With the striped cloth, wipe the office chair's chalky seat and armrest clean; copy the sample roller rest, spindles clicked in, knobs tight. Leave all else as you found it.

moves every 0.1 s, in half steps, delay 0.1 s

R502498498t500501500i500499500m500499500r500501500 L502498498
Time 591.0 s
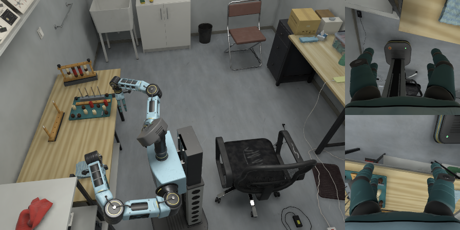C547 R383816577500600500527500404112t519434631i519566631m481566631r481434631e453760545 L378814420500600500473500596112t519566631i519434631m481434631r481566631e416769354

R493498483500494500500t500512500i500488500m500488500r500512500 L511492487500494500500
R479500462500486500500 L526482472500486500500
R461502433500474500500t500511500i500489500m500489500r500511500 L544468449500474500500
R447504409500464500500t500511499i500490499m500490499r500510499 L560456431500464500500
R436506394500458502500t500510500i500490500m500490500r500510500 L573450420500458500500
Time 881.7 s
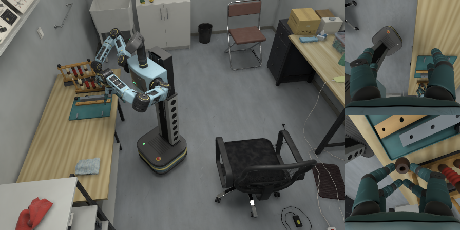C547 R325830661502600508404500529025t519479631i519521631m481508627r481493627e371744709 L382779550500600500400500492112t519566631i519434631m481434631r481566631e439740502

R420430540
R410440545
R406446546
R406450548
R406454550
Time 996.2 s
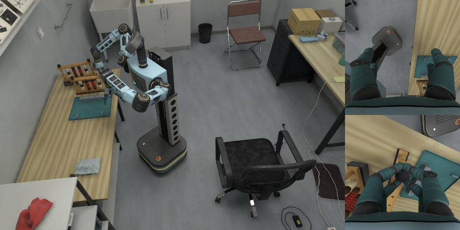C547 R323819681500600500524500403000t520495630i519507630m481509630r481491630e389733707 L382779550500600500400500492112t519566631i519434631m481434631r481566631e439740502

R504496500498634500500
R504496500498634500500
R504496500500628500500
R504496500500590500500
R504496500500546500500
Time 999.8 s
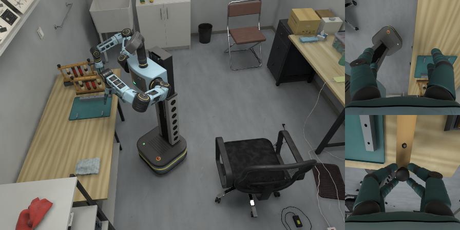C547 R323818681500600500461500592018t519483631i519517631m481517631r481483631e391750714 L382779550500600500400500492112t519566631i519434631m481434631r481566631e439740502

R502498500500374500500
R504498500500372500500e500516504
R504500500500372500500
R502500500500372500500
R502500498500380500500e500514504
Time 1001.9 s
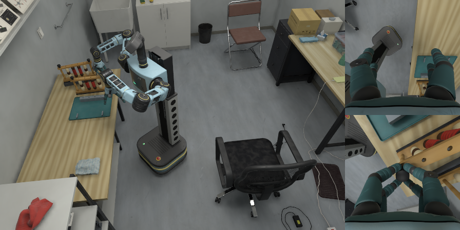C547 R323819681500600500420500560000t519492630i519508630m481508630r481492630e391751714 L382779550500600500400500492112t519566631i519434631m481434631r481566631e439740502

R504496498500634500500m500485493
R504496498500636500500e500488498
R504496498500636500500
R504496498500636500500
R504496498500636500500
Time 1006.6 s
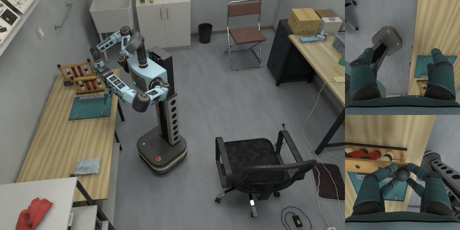C547 R323818681500600500591500540017t518483631i519517631m481517631r481483631e390743712 L382779550500600500400500492112t519566631i519434631m481434631r481566631e439740502

R504498498500372502500
R502498498500372500500
R502500500500374500500e500518506
R502500500500374500500
R502498500500372500500
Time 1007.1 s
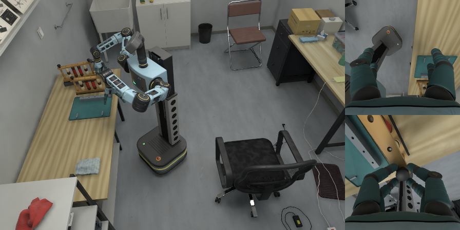C547 R323818681500600500518500598017t518483631i519517631m481517631r481483631e391748713 L382779550500600500400500492112t519566631i519434631m481434631r481566631e439740502

R504498500500372502500e502518504
R504498500500372502500
R504498500500372502500
R502498500502372500500e500516504
R502498500502372500500
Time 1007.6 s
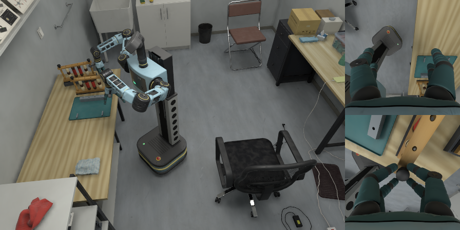C547 R323818681500600500428500569017t518483631i519517631m481517631r481483631e391751714 L382779550500600500400500492112t519566631i519434631m481434631r481566631e439740501

R502500500500372500500
R502500500500372500500e500516504
R504498500500380500500
R502498498500416500500
hold
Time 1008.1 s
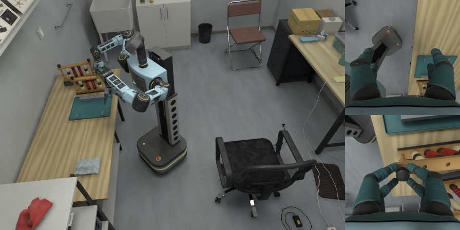C547 R323818681500600500401500487017t518483631i519517631m481517631r481483631e392754715 L382779550500600500400500492112t519566631i519434631m481434631r481566631e439739501

hold
R502498500
hold
Rt500505500i500494500m500495500r500505500
R504498500500502500500
R504498500500506500500t500505500i500494500m500495500r500505500
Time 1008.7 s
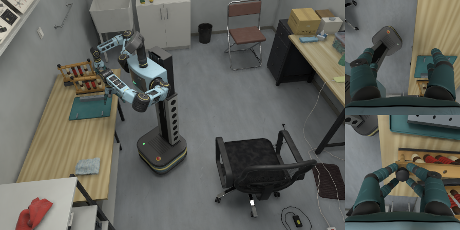C547 R323818681500600500402500481010t518487631i519513631m481514631r481486631e391754715 L382779550500600500400500492112t519566631i519434631m481434631r481566631e439740501

R504498500500510500500t500505500i500494500m500495500r500505500
R502498500500518500500t500505500i500499500m500500499r500505500
R502498500500534500500t500506500i500500499r500501500
R502500500500554500500t500503498i500494497m500495498r500504498e498498500
R502500500500584500500t500506497i500487495m500487496r500510496
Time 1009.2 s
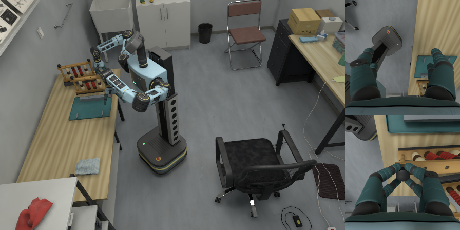C547 R323818681500600500400500501004t518491632i519511632m481513631r481489631e391753715 L382779550500600500400500492112t519566631i519434631m481434631r481566631e439739502

R502498500500612500500t500508495i500482492m500483493r500514493e500494498
R502498500500628500500t500510495m500484493r500515493
R504498500500634500500i500484492m500484493r500515492
R506496498500636500500e498486496
R504496498500636500500r500515493
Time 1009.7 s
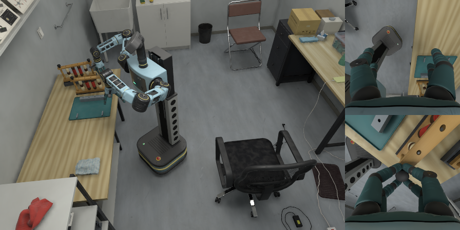C547 R323819681500600500441501581000t519493630i519507630m481508630r481491630e391750714 L382779550500600500400500492112t519566631i519434631m481434631r481566631e439740502

R504496498500636500500
R504496498500634500500e498486496
R504496498502634500500
R504496498502636500500
R504496498500636500500e500484496
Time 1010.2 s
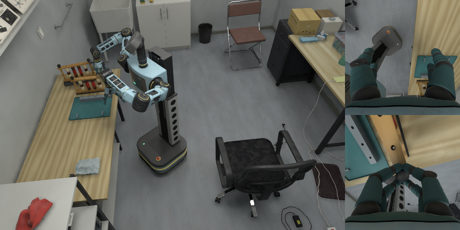C547 R323819681500600500539500592000t519493630i519507630m481508630r481491630e390746713 L382779550500600500400500492112t519566631i519434631m481434631r481566631e439740501

R504496498500636502500
R504496498500636502500
R504496500500636500500e498482494
R502496500500634500500
R502496500500634500500
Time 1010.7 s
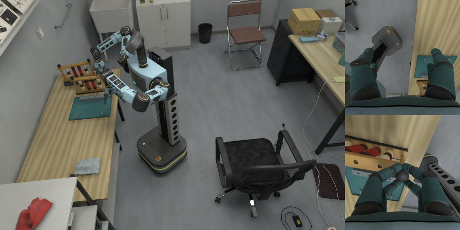C547 R323819681500600500599500513000t519493630i519507630m481508630r481491631e390742712 L382779550500600500400500492112t519566631i519434631m481434631r481566631e439740501

R502496500500636500500e495480492
R502496500500636500500
R502496500500636500500
R502496500500636500500e495478490
R502496500500636500500
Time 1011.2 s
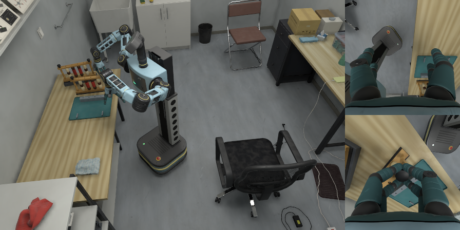C547 R323819681500600500561500421000t519493630i519507630m481508630r481491631e389737709 L382779550500600500400500492112t519566631i519434631m481434631r481566631e439740502

R504496500500636500500
R504496500500634500500
R504496500500634500500e493470483
R504496500498636500500
R504496500498628500500
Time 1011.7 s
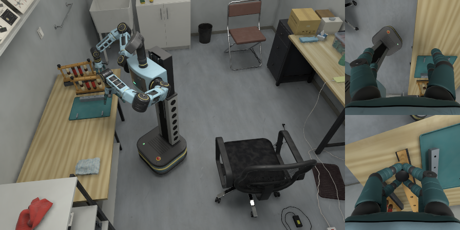C547 R323819681500600500454500411000t519493630i519507630m481508630r481491631e388731706 L382779550500600500400500492112t519566631i519434631m481434631r481566631e439740502

R504496500500590500500
R504496500500546500500
hold
Rt499505498i500490495m500491496r500510495
hold
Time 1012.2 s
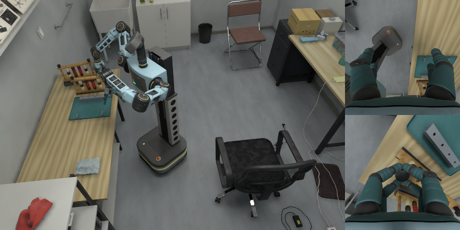C547 R323819681500600500430500428000t519493630i519507630m481508630r481491631e387727704 L382779550500600500400500492112t519566631i519434631m481434631r481566631e439740502

Rr500510496
R504496500500496500500t499502499i500494497m500495497r500506497
R504496500500492500500t499495500i500503499m500502499r500499499
R504496500500476500500t499491501i500508500m500507500r500493500
R504496500500456500500t499491502i500509501m500508501r500493501e505516510
R504496500500424500500t500492501i500508501m500507501r500493501
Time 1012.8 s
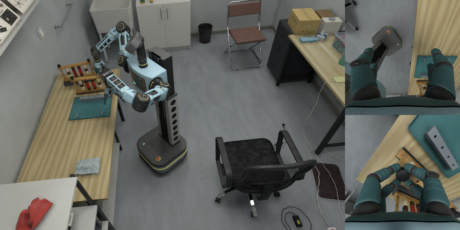C547 R323818681500600500440500420012t518485631i519514631m481514630r481486631e387728704 L382779550500600500400500492112t519566631i519434631m481434631r481566631e439740502

R502498498500398500500t500497501m500505501r500497501
R502498498500380500500t500500499i500501500m500501500r500499500e506532521
R502498500500374500500t500501500
R502498500500372502500
R502500500500372502500
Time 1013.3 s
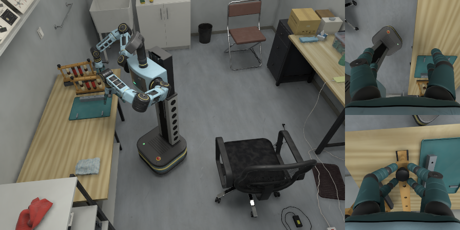C547 R323818681500600499523499403018t518483631i519517631m481517631r481483631e389735708 L382779550500600500400500492112t519566631i519434631m481434631r481566631e439740502

R504498498502372500500e503528514
R502498498502372500500
R502498500500372500500
R502500500500374500500
R504498500500374500500e505524510
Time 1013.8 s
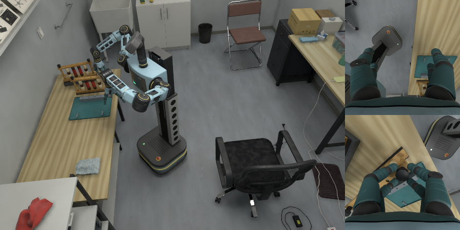C547 R323818681500600500594499465018t518483631i519517631m481517631r481483631e390740711 L382779550500600500400500492112t519566631i519434631m481434631r481566631e439740501

R504498500500372502500
R504498500500372502500
R502500500500372502500e503524508
R502498498500372500500
R502498500502372500500
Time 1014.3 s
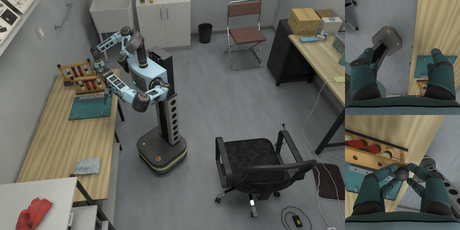C547 R323818681500600499582500558018t518483631i519517631m481517631r481483631e391745713 L382779550500600500400500492112t519566631i519434631m481434631r481566631e439740502

R502498500502372500500
R504498500500374502500e502518504
R504498498500374502500
R504498500500372500500
R502500500500372500500e502518506
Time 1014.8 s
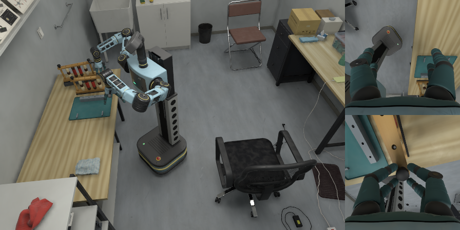C547 R323818681500600500498500600018t518483631i519517631m481517631r481483631e391748714 L382779550500600500400500492112t519566631i519434631m481434631r481566631e439740502

R502500500500372500500
R502498500500372500500
R504498500500372500500e502516504
R502498500500372500500
R502498498500372500500
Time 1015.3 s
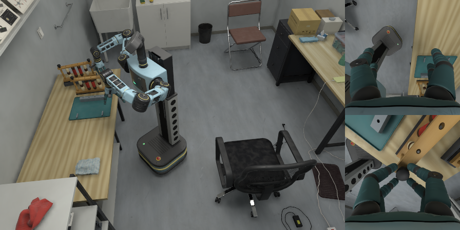C547 R323818681500600500416500554018t518483631i519517631m481517631r481483631e391752714 L382779550500600500400500492112t519566631i519434631m481434631r481566631e439740502

R502498500500374500500e500516504
R502498498500380500500
R502500500500416500500
hold
R504498500500486500500
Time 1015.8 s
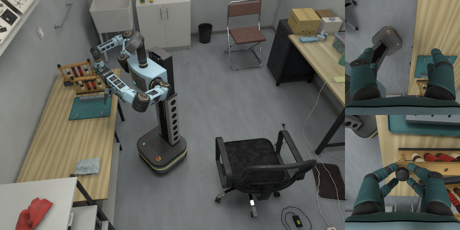C547 R323818681500600500402500482018t518483631i519517631m481517631r481483631e391754715 L382779550500600500400500492112t519566631i519434631m481434631r481566631e439740501

hold
hold
R502498500500504500500t500506500i500495500m500495500r500505500
R502500500500508500500
R502500500500512500500t500506500i500495500r500505500
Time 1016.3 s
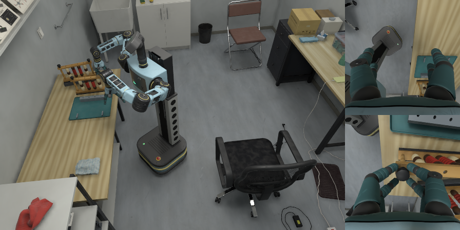C547 R323818681500600500402500482011t518487631i519514631m481514631r481486631e391754715 L382779550500600500400500492112t519566631i519434631m481434631r481566631e439740501

R502498498500516500500t500506500i500495500m500495500r500505500
R502498498500532502500t500501500i500495500m500495500r500505500
R502498500500554502500t500502499i500498499m500499499r500501499e498500498
R504498500500582500500t500505497i500494497m500493497r500507497
R504498500500604500500t500511495i500487494m500487494r500513494
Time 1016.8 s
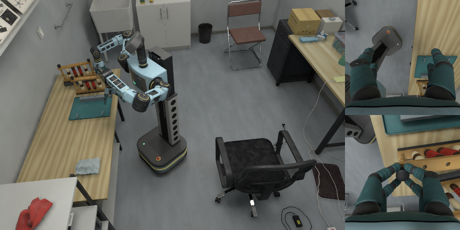C547 R323818681500600500401500514004t519490631i519510631m481512631r481490631e391753715 L382779550500600500400500492112t519566631i519434631m481434631r481566631e439740502

R502498500500618500500t500513495i500484493m500483493r500516493e498490498
R502498500500624500500i500484493m500484493r500516493
R504496500500624500500
R504496500500624500500e500488498
R504496500500624500500
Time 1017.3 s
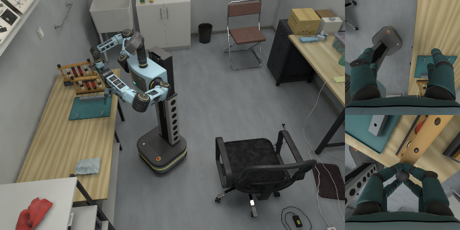C547 R323819681500600500451500587000t520495630i519508630m481509630r481492631e391750714 L382779550500600500400500492112t519566631i519434631m481434631r481566631e439740502

R504496500500626500500
R504496500500626500500e500486496
R504496498500624500500
R504496500500624500500
R504496500502624500500e498486496
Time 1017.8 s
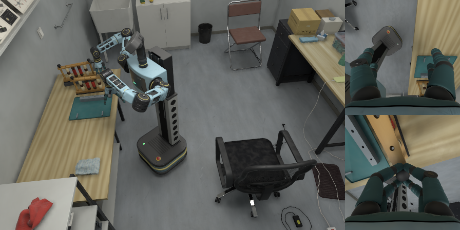C547 R323819681500600499543501590000t520495630i519508630m481509630r481492631e391747713 L382779550500600500400500492112t519566631i519434631m481434631r481566631e439740502

R504496498502624500500
R504496498500624500500
R504496500500624500500
R504496500500626500500e497482494
R504496498500626500500
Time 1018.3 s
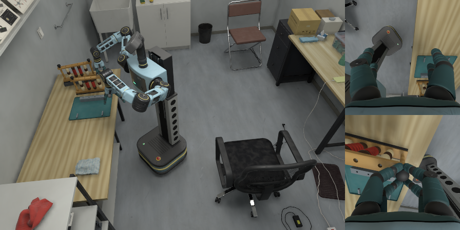C547 R323819681500600500598500517000t520495630i519508630m481509630r481492631e390743712 L382779550500600500400500492112t519566631i519434631m481434631r481566631e439740502

R504496498500624500500
R504496500500624500500e497482492
R504496500500624500500
R504496500500624500500
R504496500500622500500e493478489
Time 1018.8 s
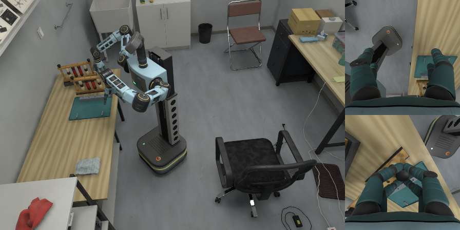C547 R323819681500600500571500430000t520495630i519508630m481509630r481492631e390738710 L382779550500600500400500492112t519566631i519434631m481434631r481566631e439740502

R504496500500610500500
R504496500500596500500t499507497i500488495m500488495r500512494
R504496498500586500500t499509496i500487493m500486493r500513493
R504496498500582500500i500486493m500485493r500514493e495486492
R504496498500580500500
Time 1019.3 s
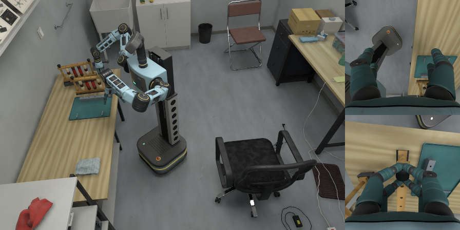C547 R323819681500600500505500400000t520494630i519507630m481509630r481494630e389734707 L382779550500600500400500492112t519566631i519434631m481434631r481566631e439740502

R504496498500578500500
R504498500500480500500
hold
hold
R504498500
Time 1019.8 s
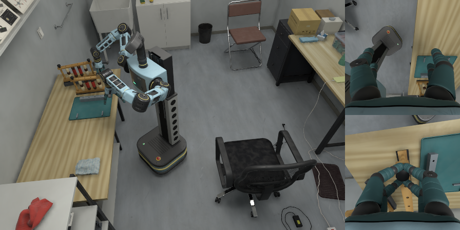C547 R323819681500600500501500400000t520496630i519508630m481506630r481493630e388733707 L382779550500600500400500492112t519566631i519434631m481434631r481566631e439740502

hold
Rt499507496i500486493m500489494r500513493
Rt499497499i500496497m500499498r500503497
Rt499484501i500511500m500513501r500488500
Rt499482502i500518501m500520502r500481501
Rt499478502i500520501m500522502r500480501
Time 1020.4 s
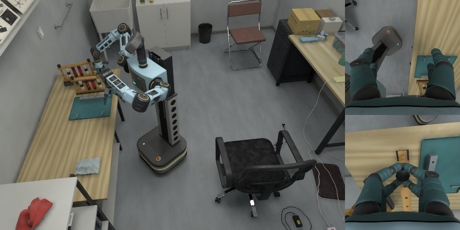C547 R323819681500600500502500400014t519484631i519514630m481512630r481485630e388733707 L382779550500600500400500492112t519566631i519434631m481434631r481566631e439740502

Rt499488501i500518501m500520501r500488501
Rt499495500i500513500m500517500
Ri500505500m500508500r500499500
R502498500500498500500i500498500m500499500
R502498502500490500500i500495501m500495501
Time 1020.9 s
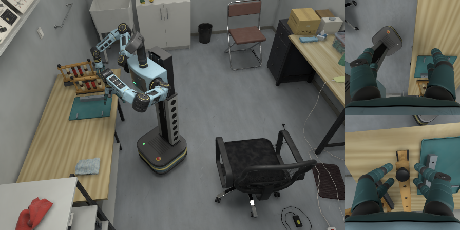C547 R323819681500600500502500400042t518473631i519531631m481532631r481473631e388733707 L382779550500600500400500492112t519566631i519434631m481434631r481566631e439740502

R502498500500482500500i500496500m500495500
R502498500500472500500
R502498500500466502500m500498500
R502498500500464502500
R504498500500466500500
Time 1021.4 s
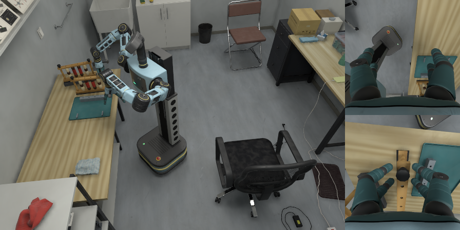C547 R323819681500600500523500403038t518473631i519527631m481527631r481473631e389734708 L382779550500600500400500492112t519566631i519434631m481434631r481566631e439740502

R504498500500472500500e502512506
R500498498500480500500
R492498495500488500500
R485498491
R479498490
